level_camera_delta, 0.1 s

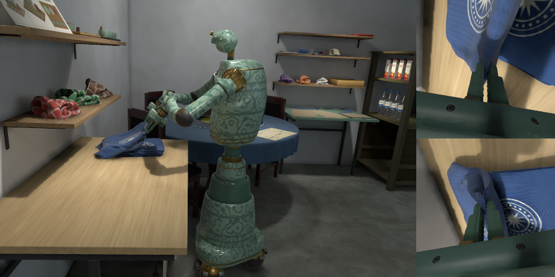R -374 444 1990, -61 78 -14, 77 62 15, 7. L -330 446 1767, -61 79 -12, 77 62 17, 7. Base. Camera 1397, 1 26 97, 100 -5 0

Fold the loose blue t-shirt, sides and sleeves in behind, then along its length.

R515517503499500501498 L514516503499500501498 B500500500
